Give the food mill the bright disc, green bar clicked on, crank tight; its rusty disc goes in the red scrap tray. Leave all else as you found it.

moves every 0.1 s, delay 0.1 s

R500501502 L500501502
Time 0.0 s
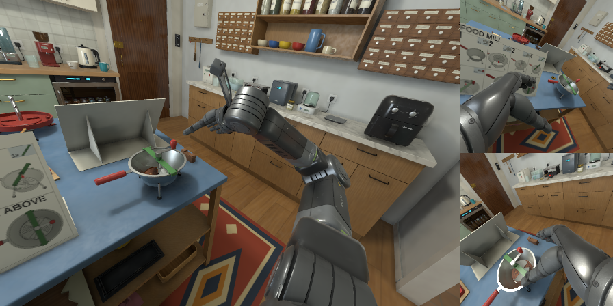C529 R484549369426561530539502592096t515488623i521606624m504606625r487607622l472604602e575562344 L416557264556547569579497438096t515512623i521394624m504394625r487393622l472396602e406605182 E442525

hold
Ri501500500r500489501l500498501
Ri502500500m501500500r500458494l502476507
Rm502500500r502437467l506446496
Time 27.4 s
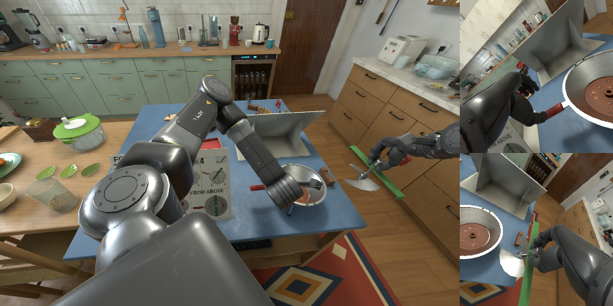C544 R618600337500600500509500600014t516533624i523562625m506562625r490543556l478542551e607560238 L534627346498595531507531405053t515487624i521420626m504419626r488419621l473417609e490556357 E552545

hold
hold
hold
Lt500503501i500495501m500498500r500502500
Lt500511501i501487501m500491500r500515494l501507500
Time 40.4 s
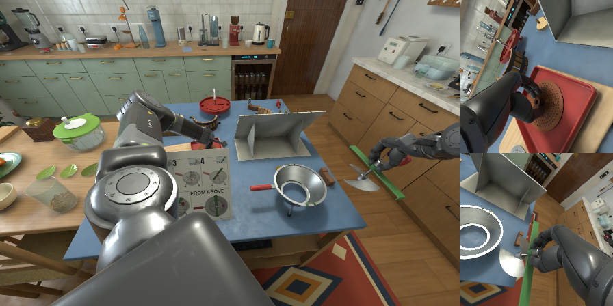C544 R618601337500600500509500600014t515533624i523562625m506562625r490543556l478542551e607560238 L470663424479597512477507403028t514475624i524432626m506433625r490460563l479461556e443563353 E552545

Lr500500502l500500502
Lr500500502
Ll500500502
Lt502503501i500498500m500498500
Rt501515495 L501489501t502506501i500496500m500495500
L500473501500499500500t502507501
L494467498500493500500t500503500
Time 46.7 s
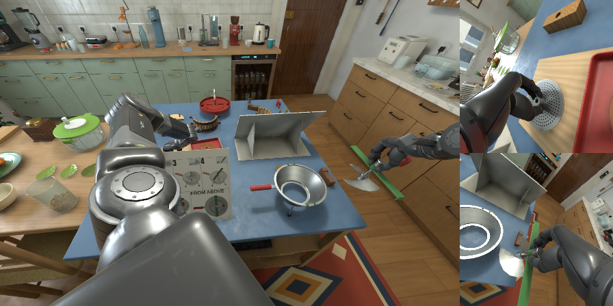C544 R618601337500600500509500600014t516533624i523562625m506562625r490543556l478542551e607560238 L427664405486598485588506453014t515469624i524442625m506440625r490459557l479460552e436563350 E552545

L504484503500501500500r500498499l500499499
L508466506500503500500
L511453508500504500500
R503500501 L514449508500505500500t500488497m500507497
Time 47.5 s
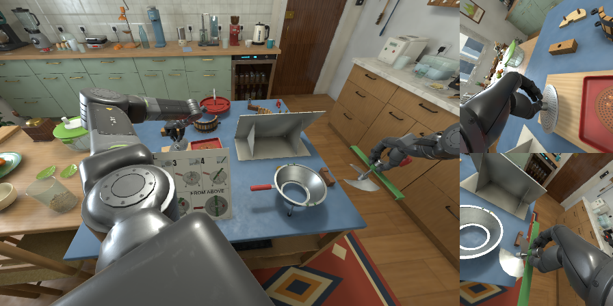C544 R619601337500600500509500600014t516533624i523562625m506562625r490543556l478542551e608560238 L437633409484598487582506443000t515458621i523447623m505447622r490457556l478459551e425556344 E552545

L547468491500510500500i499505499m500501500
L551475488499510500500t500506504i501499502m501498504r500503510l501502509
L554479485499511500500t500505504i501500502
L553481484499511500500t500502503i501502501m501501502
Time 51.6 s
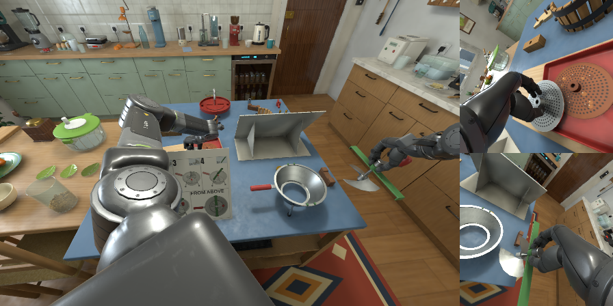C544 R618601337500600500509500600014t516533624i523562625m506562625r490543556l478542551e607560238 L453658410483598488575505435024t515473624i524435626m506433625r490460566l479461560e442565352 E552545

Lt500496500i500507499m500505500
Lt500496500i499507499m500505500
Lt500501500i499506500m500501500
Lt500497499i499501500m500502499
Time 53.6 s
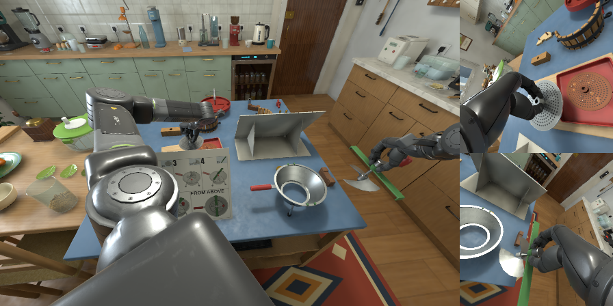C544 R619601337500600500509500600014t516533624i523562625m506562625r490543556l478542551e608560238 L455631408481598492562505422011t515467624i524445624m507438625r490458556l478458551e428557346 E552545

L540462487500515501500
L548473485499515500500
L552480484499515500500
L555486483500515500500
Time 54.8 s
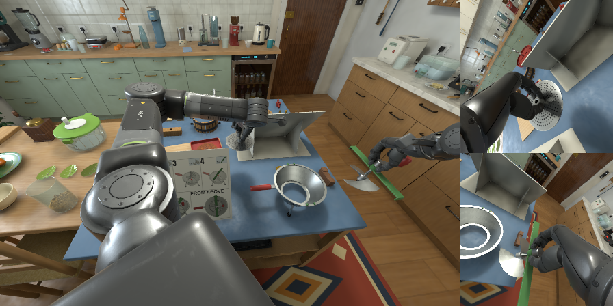C544 R618601337500600500509500600014t516533624i523562625m506562625r490543556l478542551e607560238 L516614385480598506499506400011t515467624i524445625m506438626r490458556l478458551e447557355 E552545

L551513474500516500500m499512494r500499500
L551513473500516500500
L551513473500516499500
L551514473500516499500
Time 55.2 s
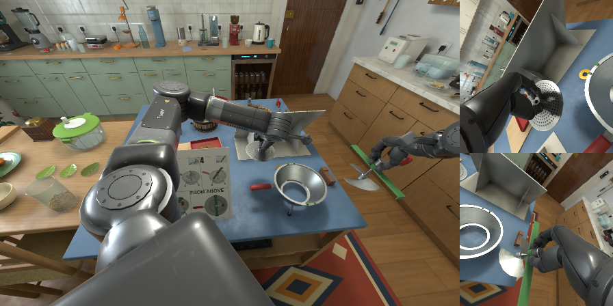C544 R618600337500600500509500600014t516533624i523562625m506562625r490543556l478542551e607560238 L537618374482598511476506403010t515467624i524445624m505439625r490457556l478458551e463558359 E552545

L550514472499515500500
L549514471500513500500e536505498
L548515470500510500500
L543514471500508500500
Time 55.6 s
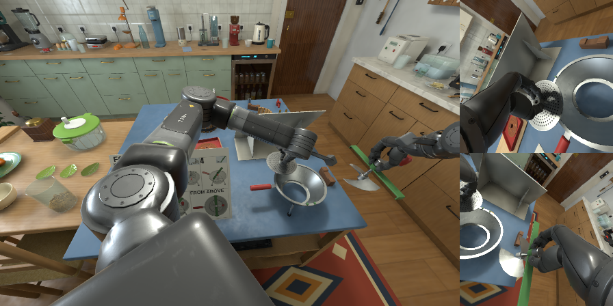C544 R618600337500600500509500600014t516533624i523562625m506562625r490543556l478542551e607560238 L557624362484598514457506410010t515467624i524445624m505439625r490457556l478458551e480562359 E552545

L538513473500506500500
L528510480500504499500
L520507486500503499500
L511504493t499485495
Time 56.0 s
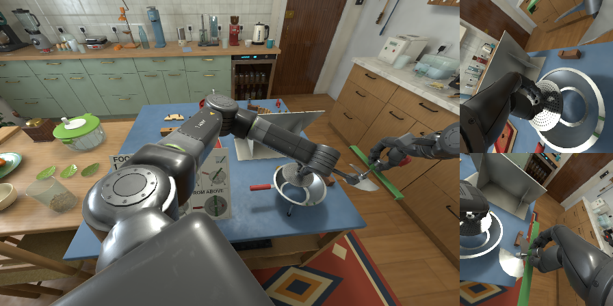C544 R618601337500600500509500600014t516533624i523562625m506562625r490543556l478542551e606560238 L571629352485598515450506414010t515467624i524445624m505439625r490457556l478458551e495567355 E552545

hold
hold
hold
hold
Rt499515495i499495499
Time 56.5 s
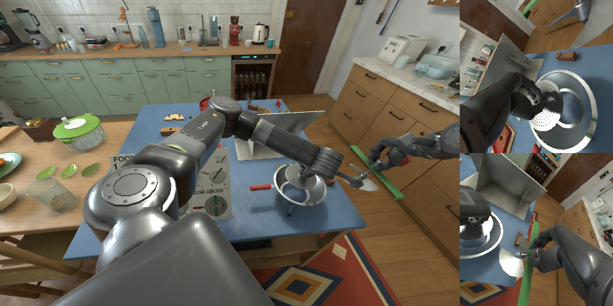C544 R618600337500600500509500600014t516533624i523562625m506562625r490543556l478542551e607560238 L572629351486598515449506414010t515467624i524445624m505439625r490457556l478458551e497567354 E552545

L502502500e496495502
hold
hold
hold
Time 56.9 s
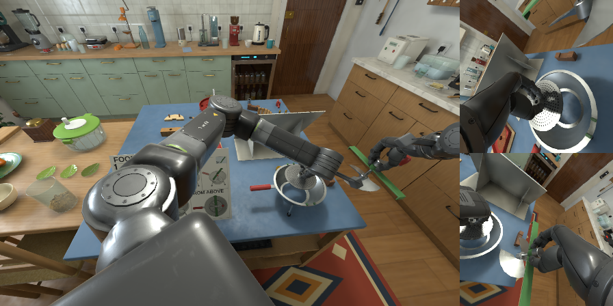C544 R618601337500600500509500600014t515533624i523562625m506562625r490543556l478542551e607560238 L572630351486598515449506414010t515467624i524445624m505439625r490457556l478458551e497567354 E552545

hold
hold
L503518499
L504536498
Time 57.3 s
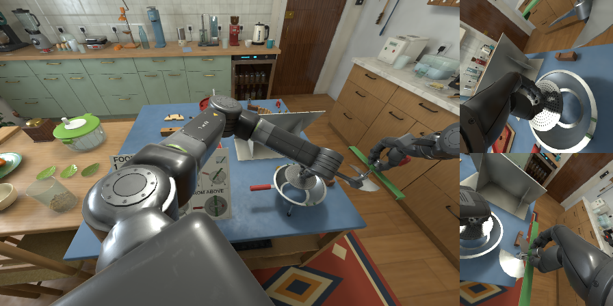C544 R618601337500600500509500600014t515533624i523562625m506562625r490543556l478542551e607560238 L573630351486598515449506414010t515467624i524445624m505439625r490457556l478458551e498567354 E552545

L503548497
L504546498e504519494
L502540498e503515495
L502531499
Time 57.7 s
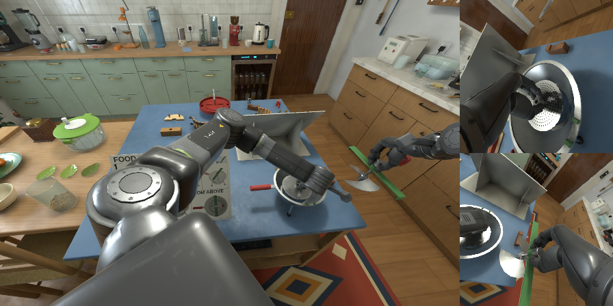C544 R618601337500600500509500600014t515533624i523562625m506562625r490543556l478542551e607560238 L573648350486598515449506414010t515467624i524445624m505438625r490457556l478458551e500575351 E552545

L501524500
L501519500
L501511501
Rt501514495i499494498
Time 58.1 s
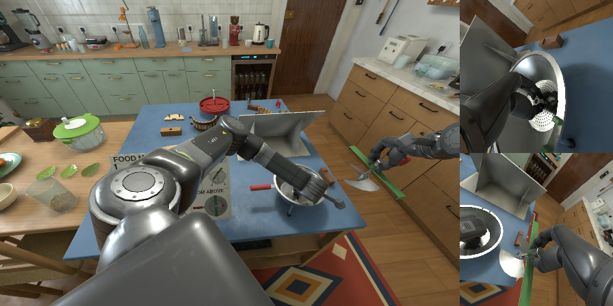C544 R618600337500600500509500600014t515533624i523562625m506562625r490543556l478542551e607560238 L573657349486598515449506414010t515467624i524446624m505439625r490457556l478458551e502580349 E552545

hold
hold
Lt499489497i499501500m500508497
Lt500497499i500501500m500502499
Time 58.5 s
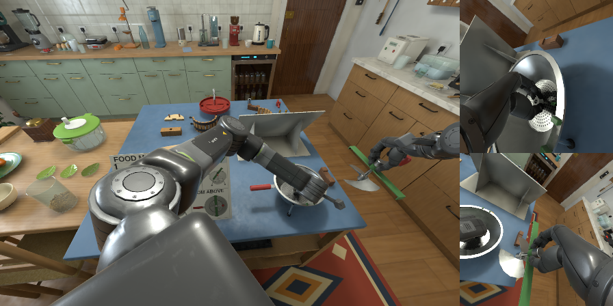C544 R618601337500600500509500600014t516533624i523562625m506562625r490543556l478542551e607560238 L574657350486598515449506414010t514467624i524446624m505439625r490457556l478458551e502581349 E552545

Lt500501500i500499500m500499500
Lt500501500i500499500m500499500
L501503500t500501500i500498500m500498500
Lt500502500i500497500m500498500
Lt500506500i500491500m500494500r500501502l500501501
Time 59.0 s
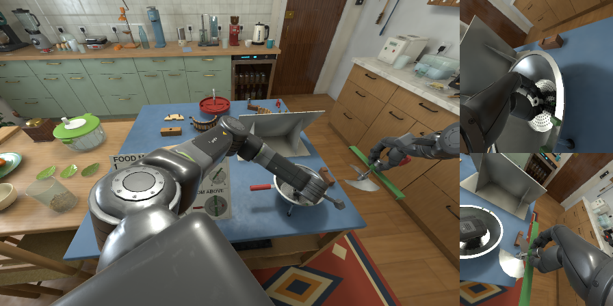C544 R618601337500600500509500600014t516533624i523562625m506562625r490543556l478542551e607560238 L574657350486598515449506414014t514469624i524444625m505436625r490457556l478458551e502581349 E552545

Lt501507500i500490501m501495500r500502503l500502504
Lt501507501i500492501m501498500r500503504l501503504
Lt501506501r500501506l501501505
Li500498500r500500504
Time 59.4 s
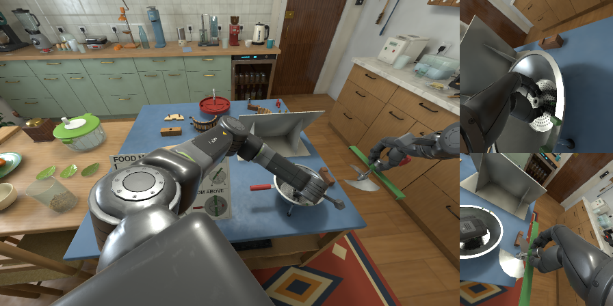C544 R618601337500600500509500600014t516533624i523562625m506562625r490543556l478542551e607560238 L574657350486598515449506414027t514474624i524434625m506431625r490460560l478461555e502581349 E552545

Lt501504500r500500504l500500503
hold
Lt502503501r500500502l500500502
hold
L501501500500501500500t502507501i500496500m500496500r500500501
L501492500500503500500
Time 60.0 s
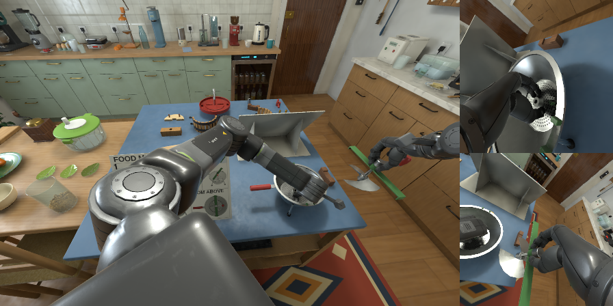C544 R618601337500600500509500600014t516533624i523562625m506562625r490543556l478542551e607560238 L574657350486598515449506414029t515476624i524432625m506432625r490459565l478461559e502581349 E552545

L501482500500506500500t501507500
L502470501500511500500t499499500e485478512
L501464500500516501500t499496500e480473514
L501461501500519500500e476471514
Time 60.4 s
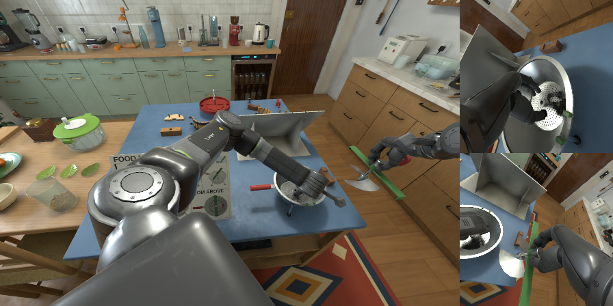C544 R618601337500600500509500600014t516533624i523562625m506562625r490543556l478542551e607560238 L573650349488598516441506419040t516483625i524428625m506428625r490460566l478461559e498576352 E552545

L500463501500520500500
L498468505500520500500
L495475509500519500500
L492483513500520500500
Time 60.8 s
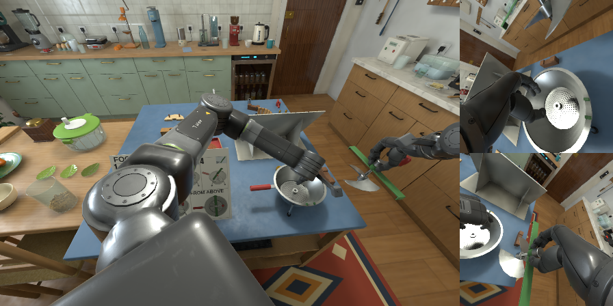C544 R618601337500600500509500600014t516533624i523562625m506562625r490543556l478542551e607560238 L573634350492598520421506439036t515479625i524428625m506428625r490460566l478461559e489566357 E552545

L490489517500520500500
L488495521499520501500
Rt502515495 L487499523499519501500
L486501524500519500500e466488500
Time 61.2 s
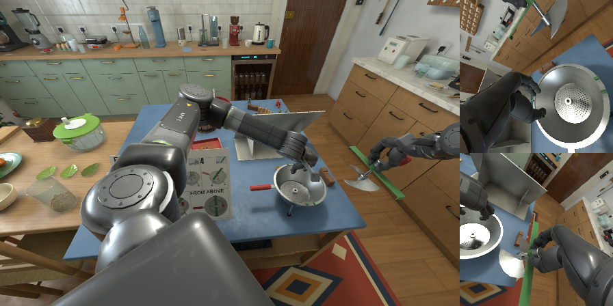C544 R618601337500600500509500600014t516533624i523562625m506562625r490543556l478542551e607560238 L569628357498598521407506464036t515479625i524428625m506428625r490460566l478461559e476560359 E552545

R499501502 L485501524500520500500
R486504506 L485501525500520500500
R472507510500500499500 L485502524500520500500
R461508514500501498500 L486501524500519500500
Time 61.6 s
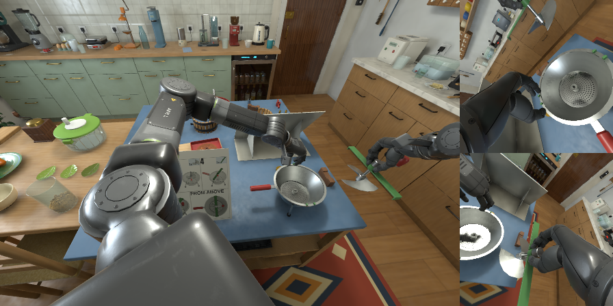C544 R615602338500600500509500600014t517533624i523562625m506562625r490543556l478542551e607561238 L562628367504598520400505492036t515479625i524428625m506428625r490460566l478461559e465556359 E552545

R457509515501501498500 L487501524500518500500
R453510515501501498500e493498509 L487501524500519501500
R452511515e490497513 L486502525500520501500e482515496
R451512516500501498500e486499516 L487501523500519500500e487515496
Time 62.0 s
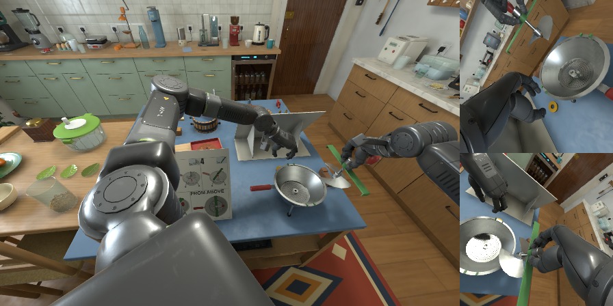C544 R597605343503600501511499599014t517533624i523562625m506562625r490543556l478542551e603562242 L556628377509598519402505518036t515479625i524428625m506428625r490460566l478461559e461556358 E552545

R454516515e483502517 L488502520500516500500
R465525512501500499500e486506513 L492500515500513500500
R478534508e489513509 L495501511500510500500
R490538504 L499501506
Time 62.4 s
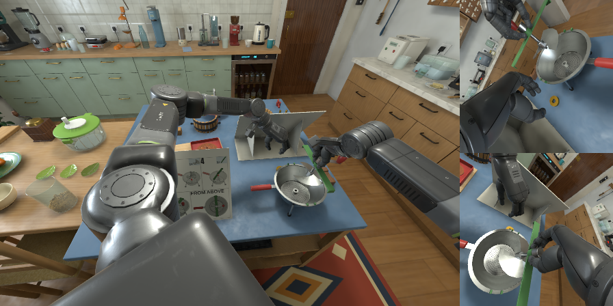C545 R578612349506600501512498599014t517533624i523562625m506562625r490543556l478542551e597563249 L551628385513598516409506541036t515479625i524428625m506428625r490460566l478461559e461561358 E552545

R498537502500500500500t500514495
R501530501
R501522501
R502511501
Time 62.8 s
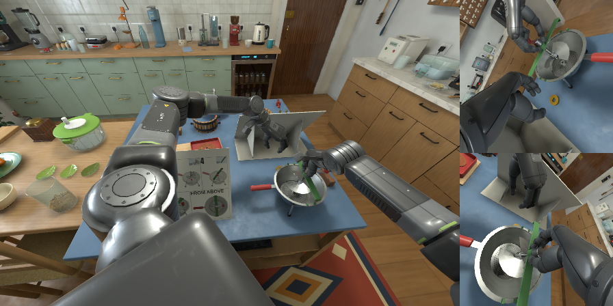C544 R575627350506600501512498599014t517533624i523562625m506562625r490543556l478542551e593571251 L550628386514598515411506545036t515479625i524428625m506428625r490460566l478461559e461561358 E552545

hold
hold
R502501501
hold
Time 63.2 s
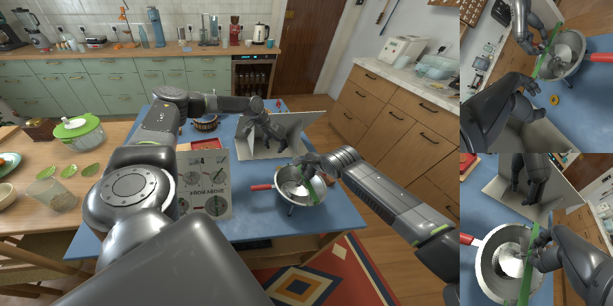C544 R575629350506600501512498599014t517533624i523562625m506562625r490543556l478542551e593573251 L550628386514598515411506545036t515479625i524428625m506428625r490460566l478461559e461561358 E552545

hold
hold
hold
R503505500500499500500
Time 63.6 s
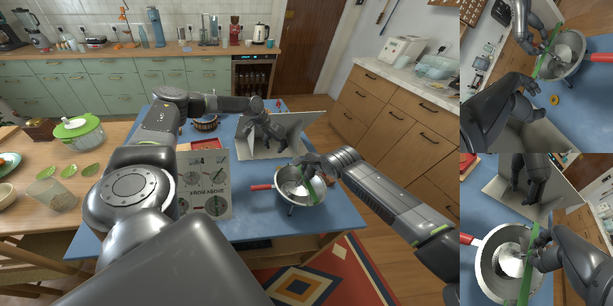C544 R575630350506600501512498599014t517533624i523562625m506562625r490543556l478542551e592573251 L550628386514598515411506545036t515479625i524428625m506428625r490460566l478461559e461561358 E552545

R504510500500497500500
R504512500
R503510500
R502508501
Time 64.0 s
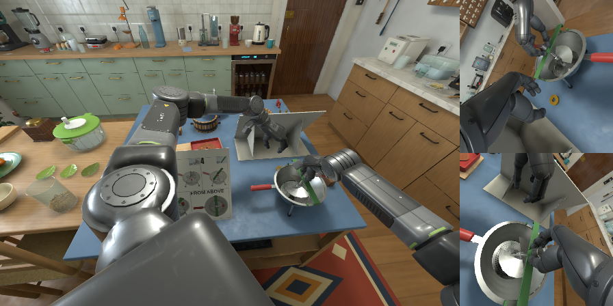C544 R576633349506600502509498600014t517533624i523562625m506562625r490543556l478542551e592575250 L550628386514598515411506545036t515479625i524428625m506428625r490460566l478461559e461561358 E552545

R501507501t499514496
R497504502500500498500
R494502502500500497500
R493500502499500497500
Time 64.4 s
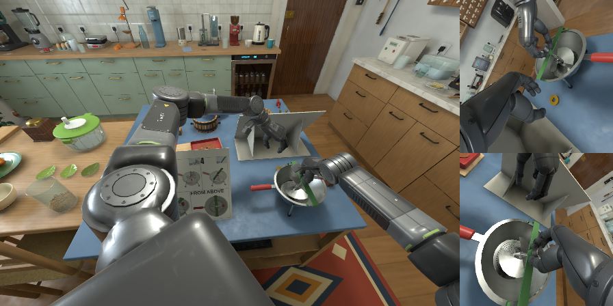C544 R575635349507600502509498600014t516533624i523562625m506562625r490543556l478542551e591576250 L550628386514598515411506545036t515479625i524428625m506428625r490460566l478461559e461561358 E552545

R496500502
R499501502
R501501501
hold
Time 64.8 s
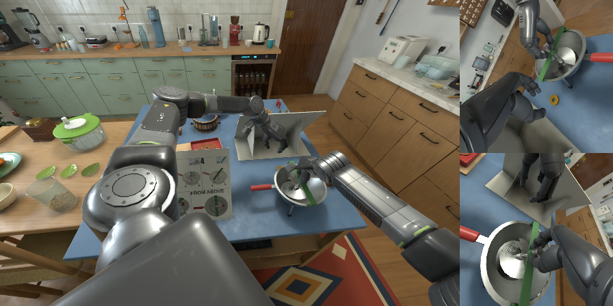C544 R573635350510600501509498600014t516533624i523562625m506562625r490543556l478542551e590576252 L550628386514598515411506545036t515479625i524428625m506428625r490460566l478461559e461561358 E552545

hold
hold
R503502501499501504500
R503504501498503508500
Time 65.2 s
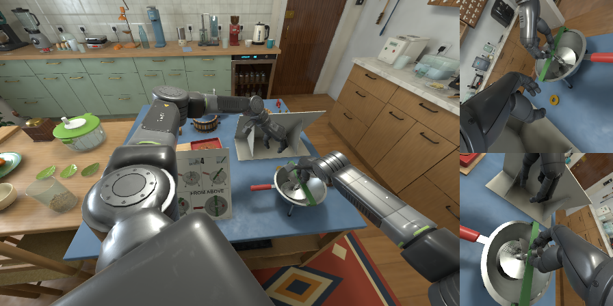C544 R573635350510600501509498600014t516533624i523562625m506562625r490543556l478542551e590576252 L550628386514598515411506545036t515479625i524428625m506428625r490460566l478461559e461561358 E552545

R504504501499502507500
R504503501
R502502501
R500502501
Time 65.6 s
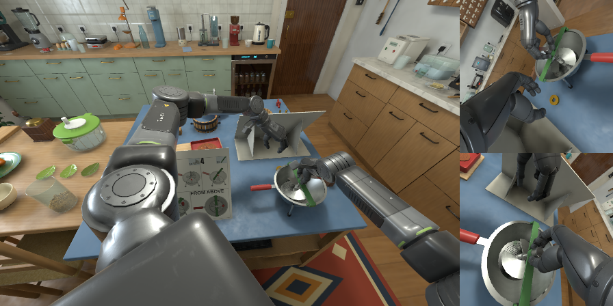C544 R573636350502600499512501599014t516533624i523562625m506562625r490543556l478542551e590577251 L550628386514598515411506545036t515479625i524428625m506428625r490460566l478461559e461561358 E552545

R499502501
R499501501
R501501501
R503502501
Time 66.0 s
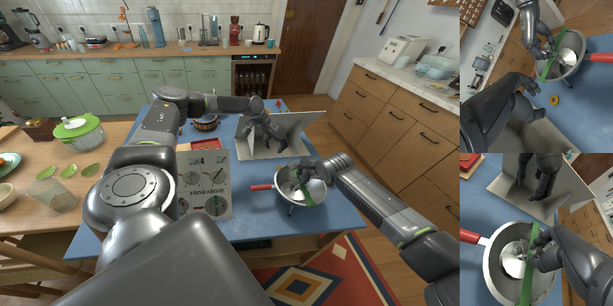C544 R572637350502600499512500599014t516533624i523562625m506562625r490543556l478542551e590577251 L550628386514598515411506545036t515479625i524428625m506428625r490460566l478461559e461561358 E552545

R503504501
R502504502
R502503502
R502502501
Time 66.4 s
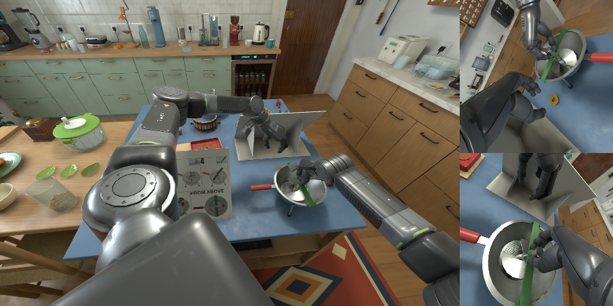C544 R573638350502600499512500599014t516532624i523562625m506562624r490543556l478542551e589578251 L550628386514598515411506545036t515479625i524428625m506428625r490460566l478461559e461561358 E552545

hold
hold
R502505501
R502509501
R502512501
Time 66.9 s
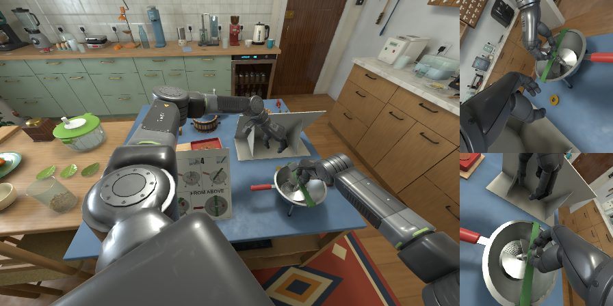C544 R573638350502600500512500599014t516532624i523561625m506562624r490543556l478542551e589578252 L550628386514598515411506545036t515479625i524428625m506428625r490460566l478461559e461561358 E552545

R502516501
R502516501
Rt501516495m500494498
hold
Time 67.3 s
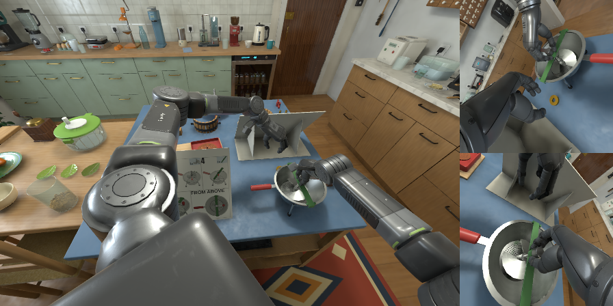C544 R573638351502600500511500599014t515532624i523561625m506561624r490543556l478542551e589579253 L550628387514598516411506545036t515479625i524428625m506428625r490460566l478461559e462562359 E552545

R502514501
R502509500
R502502500
R502498501
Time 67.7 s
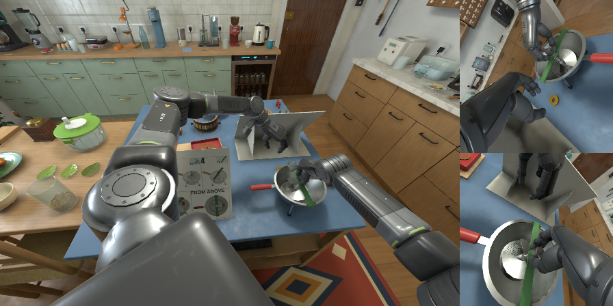C544 R573638351502600499512500599014t515532624i523561625m506562624r490543556l478542551e589579253 L550628387514598515411506545036t515479625i524428625m506428625r490460566l478461559e462562359 E552545

R502495501
R502495501
hold
R501497501500500500500
